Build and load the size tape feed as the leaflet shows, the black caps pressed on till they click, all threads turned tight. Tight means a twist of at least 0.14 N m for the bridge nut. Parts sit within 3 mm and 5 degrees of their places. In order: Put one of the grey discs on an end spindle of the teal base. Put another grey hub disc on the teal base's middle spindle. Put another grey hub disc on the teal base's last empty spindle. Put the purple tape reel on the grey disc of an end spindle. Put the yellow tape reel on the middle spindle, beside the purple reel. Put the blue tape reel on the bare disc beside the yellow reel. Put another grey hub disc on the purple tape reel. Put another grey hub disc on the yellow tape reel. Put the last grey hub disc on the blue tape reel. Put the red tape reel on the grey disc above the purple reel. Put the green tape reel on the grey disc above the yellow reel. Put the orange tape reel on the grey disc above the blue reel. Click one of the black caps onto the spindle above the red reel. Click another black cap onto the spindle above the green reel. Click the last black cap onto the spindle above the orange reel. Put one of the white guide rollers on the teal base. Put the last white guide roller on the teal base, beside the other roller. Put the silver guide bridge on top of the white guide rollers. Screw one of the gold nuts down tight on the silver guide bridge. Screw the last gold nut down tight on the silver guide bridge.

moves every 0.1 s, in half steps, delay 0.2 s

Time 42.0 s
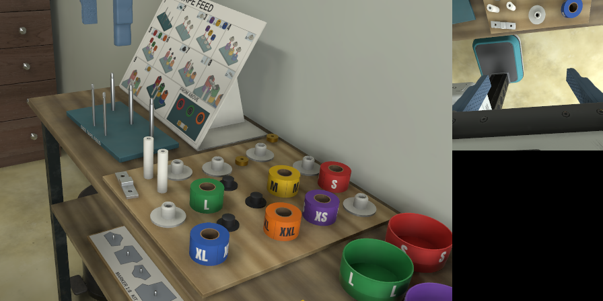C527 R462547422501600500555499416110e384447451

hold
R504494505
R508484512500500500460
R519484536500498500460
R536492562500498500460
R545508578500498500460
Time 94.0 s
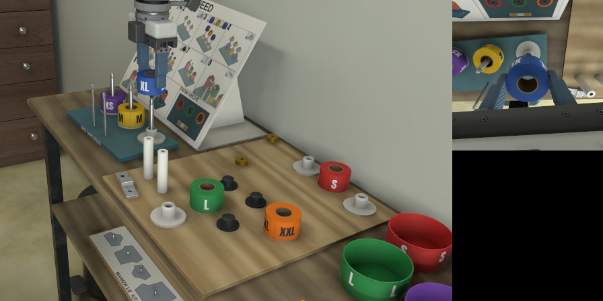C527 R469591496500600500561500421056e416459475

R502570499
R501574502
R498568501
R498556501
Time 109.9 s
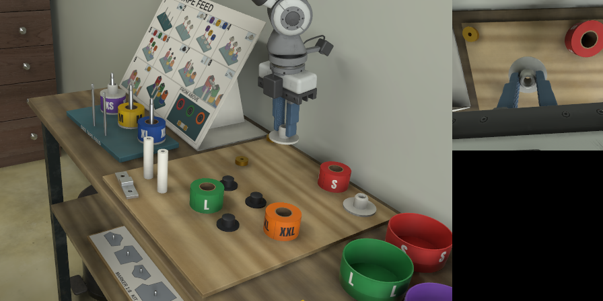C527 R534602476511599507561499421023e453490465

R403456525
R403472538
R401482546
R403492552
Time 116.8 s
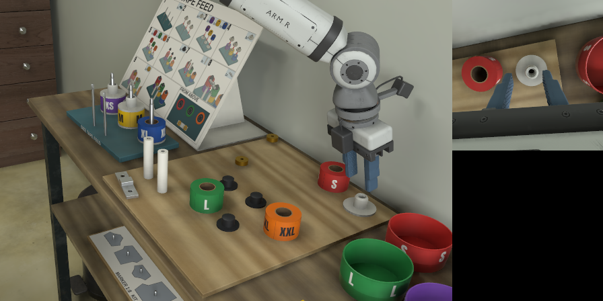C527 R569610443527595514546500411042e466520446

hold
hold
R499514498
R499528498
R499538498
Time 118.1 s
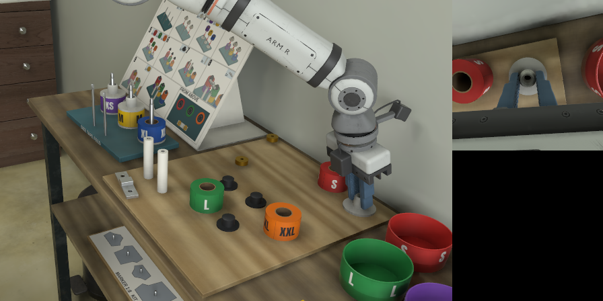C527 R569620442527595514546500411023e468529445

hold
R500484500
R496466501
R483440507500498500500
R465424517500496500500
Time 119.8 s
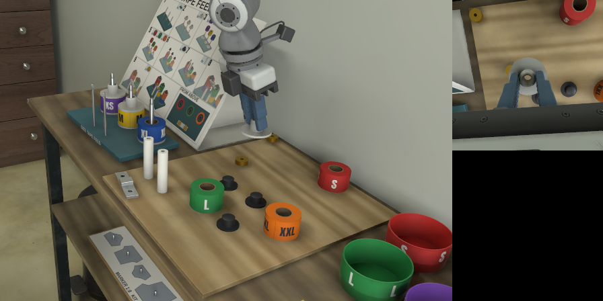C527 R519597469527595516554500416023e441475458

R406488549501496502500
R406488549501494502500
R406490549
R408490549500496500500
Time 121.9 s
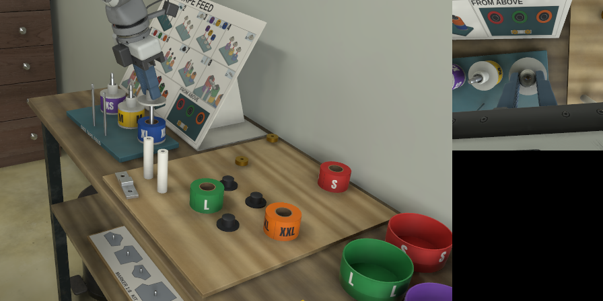C527 R469598496525595518561500421023e417458473

R499534498
R499530498
R500520500
R500510500
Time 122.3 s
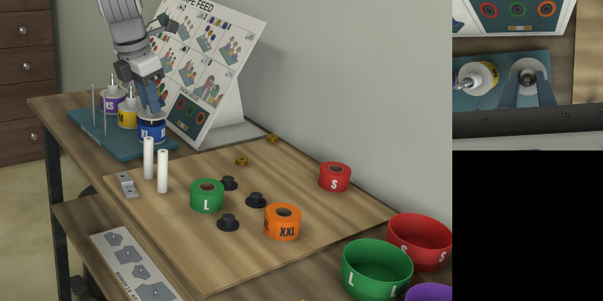C527 R469605496524595518561500421023e424463475

hold
hold
R500500500500500500515
hold
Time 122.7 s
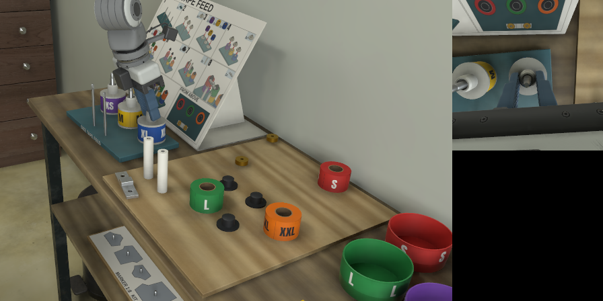C527 R469609496525595518561499421023e426465476

hold
hold
hold
hold
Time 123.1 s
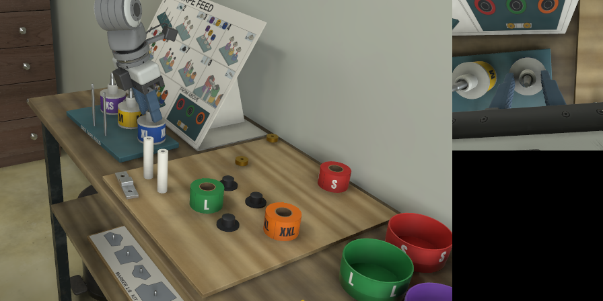C527 R469609496525595519561500421038e426465476

R500482500
R500466500
R504464499
R508472498
R511476497499500502500
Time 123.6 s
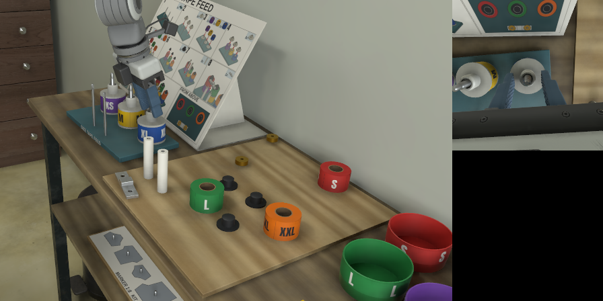C527 R469605496525595519561499421038e423463475

R511474497
R510474497499500502500
R509476495499500502500
R509476495499500502500
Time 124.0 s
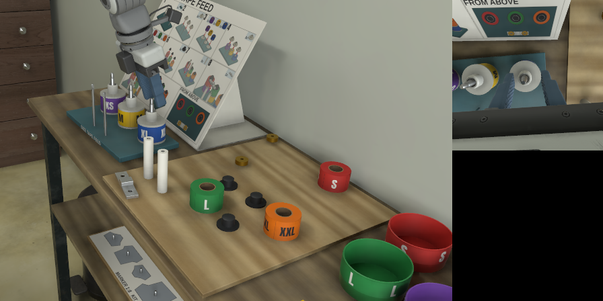C527 R471600496525595519561499421038e419460473

R522474491499500502537
R558470478499500502500
R590472467497500503500
R603486461495500506500
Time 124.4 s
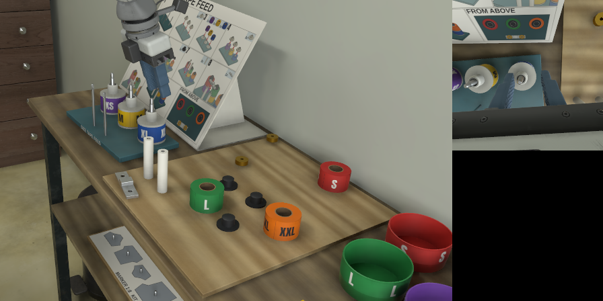C527 R474594494523596518561500421038e416458470

R604496463495500506500
R606500462497500503500
R605500460497500503500
R605502460497500503500
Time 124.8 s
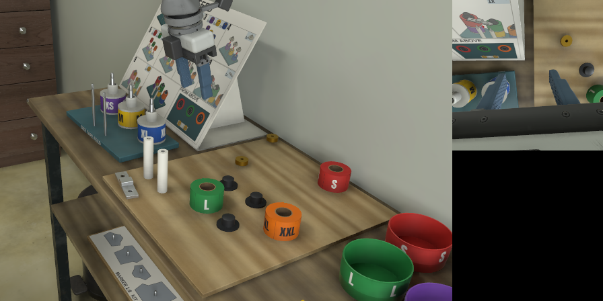C527 R495590486519597515561500421065e425462467

R606502462497500503500
R606502462497500503500
R604508463497500503500
R604518463497500503500
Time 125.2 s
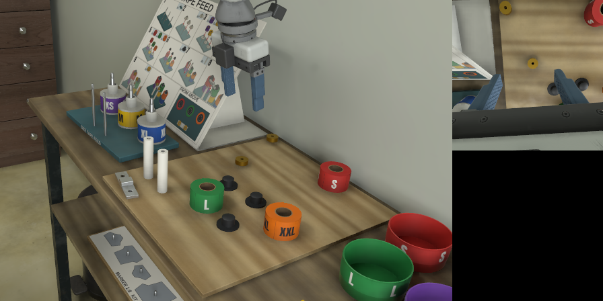C527 R515590478517598513561500421075e438473463

R600530464495500504500
R596544465495502504500
R589554469497502503500
R579558472499500502500
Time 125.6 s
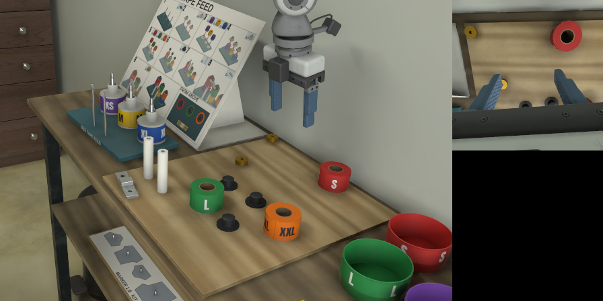C527 R540594469513599510561500421075e453489460

R564552477498500501500
R543538485498500501500
R525520492
R510508497
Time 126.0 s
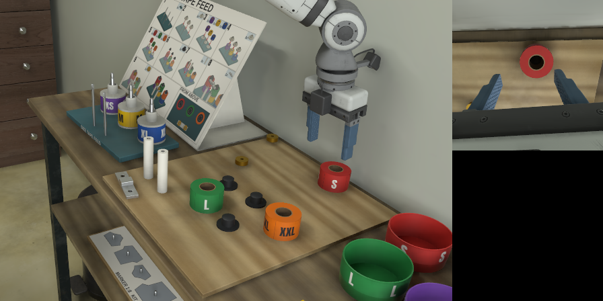C527 R557606462510599508561501421075e465514457

hold
hold
hold
hold
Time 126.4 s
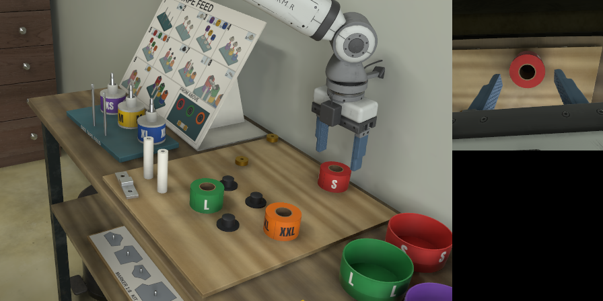C527 R561608461509599508561500421075e467521457

R501516502
R501534502
R501546502
R500544500500500500474
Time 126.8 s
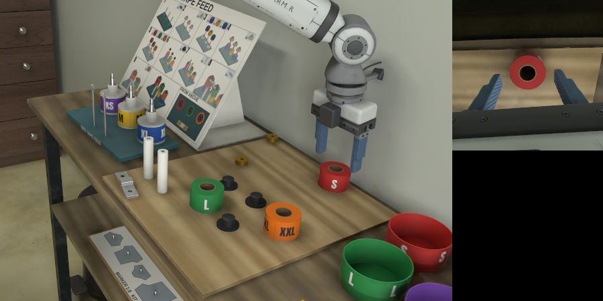C527 R561611461510599508561500421075e467521457

R500528500
R500512500
hold
hold
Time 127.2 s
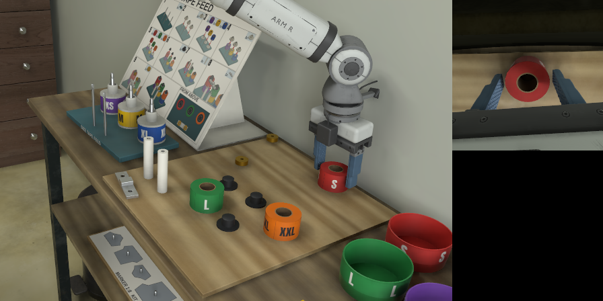C527 R561618462509599508561500421066e469527457

hold
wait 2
R498484499
R490464503
R464448511
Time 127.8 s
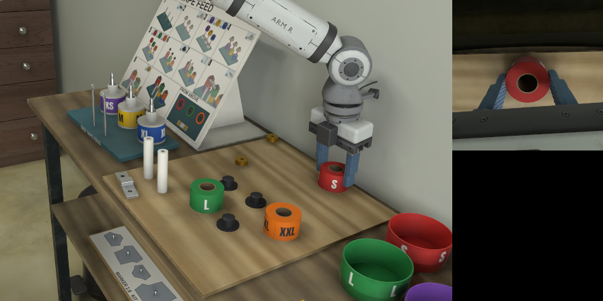C527 R561619462510599508561500421057e469527457

R433440520
R414438526
R408440528
R406444528
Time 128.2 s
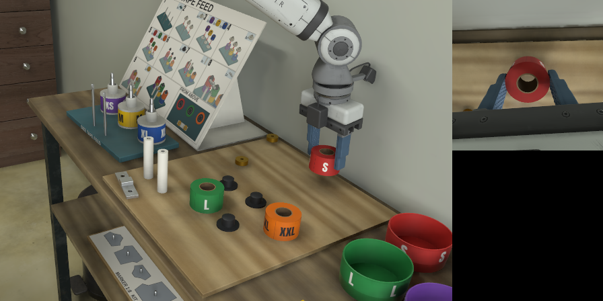C527 R556611463510599508561500421057e464510458

R407444530
R405446533
R406450535
R406458541
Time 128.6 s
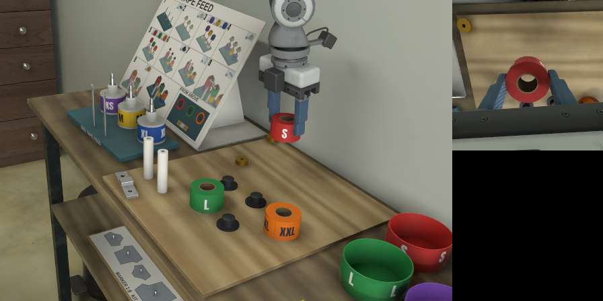C527 R536598470510599508561500421057e451486462

R406468547
R406480555
R407488559
R408494563
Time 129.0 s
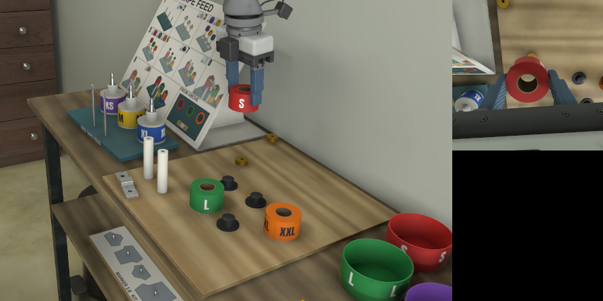C527 R513588480510599507561500421057e436471466

R411498564
R411498564
R411498564500500500500
R409500565
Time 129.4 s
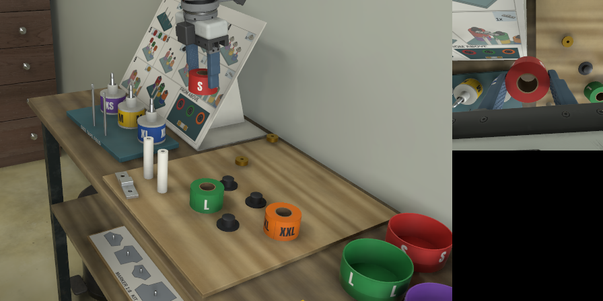C527 R493586493510599507561500421057e424463472

R409500565
R411498566
R411500566
R411504564
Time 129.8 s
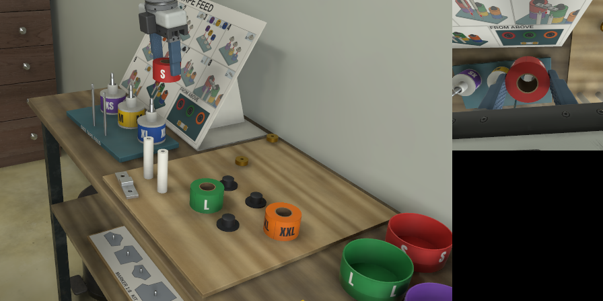C527 R473586508510599507561499420057e413458477

R413506564
R420510560
R428514553
R449512538
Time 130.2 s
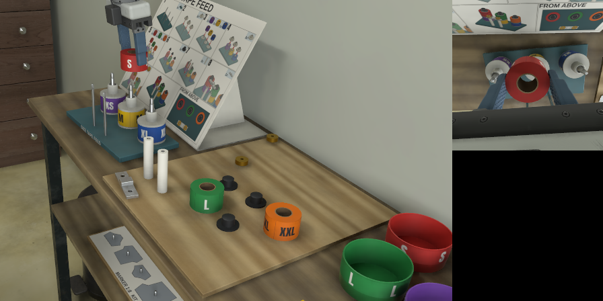C527 R454587522510599507561500421057e404455483

R469510522
R486504510500498500500
hold
hold
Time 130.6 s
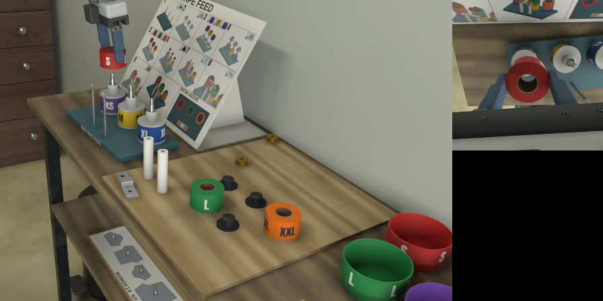C527 R442590531510599508561500421057e400455488

hold
R501512502
R499526504
R499542504
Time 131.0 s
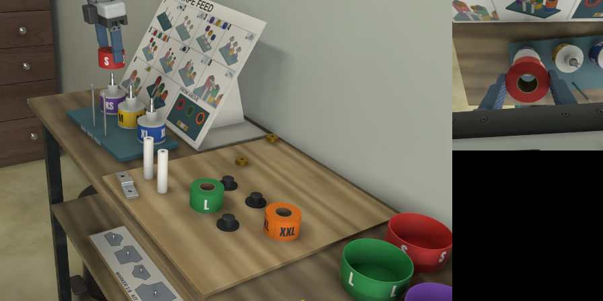C527 R442590532510599507561500421057e400456489

R501554502
R500552500
R500542500
R499530498
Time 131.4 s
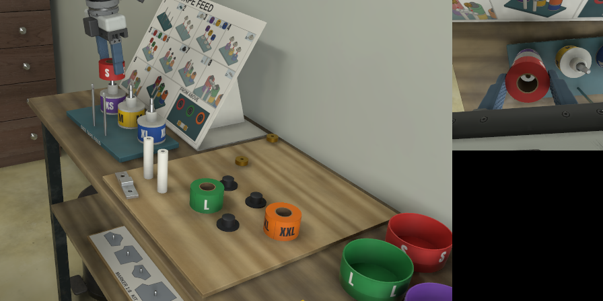C527 R442599532510599507561500421057e405460495

R499522498
R500512500
hold
hold
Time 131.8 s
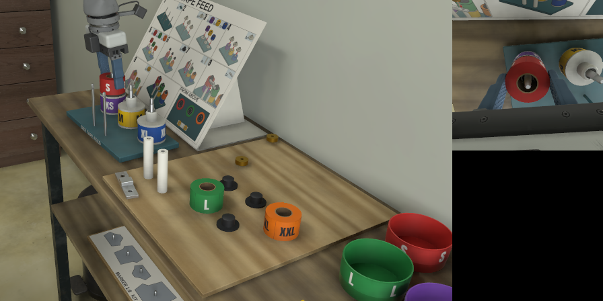C527 R442606532510599507561500421057e409464499

R500500500500500500515
hold
hold
hold
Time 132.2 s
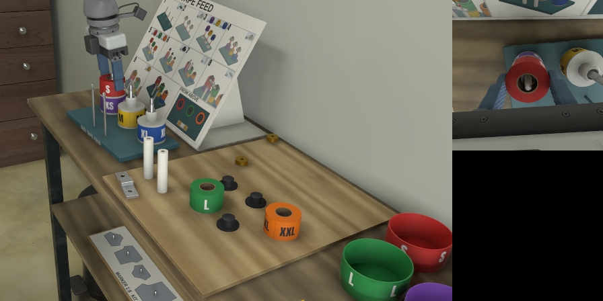C527 R442607532510599508561500421057e409464500

hold
hold
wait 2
R500484500
R503466495
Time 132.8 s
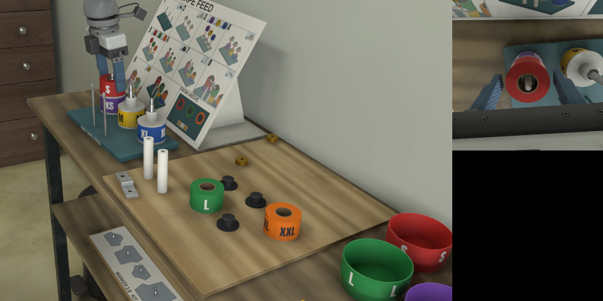C527 R442607533510599508561500421072e409464500

R514448477498500501500
R528442454499500502503
R544458430499500502500
R554482415497500503500
